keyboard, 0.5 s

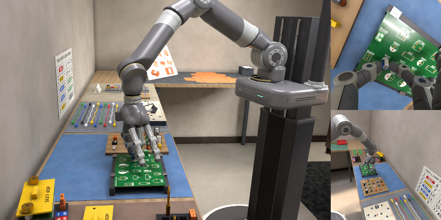R -98 461 1023, 3 100 -4, 58 -5 -81, 11, tips 0 -19 176, 30 106 171, 0 15 178, -30 106 171. Base. Camera 518, 1 29 96, 100 -3 0

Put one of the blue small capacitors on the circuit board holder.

> d1 f5 x11
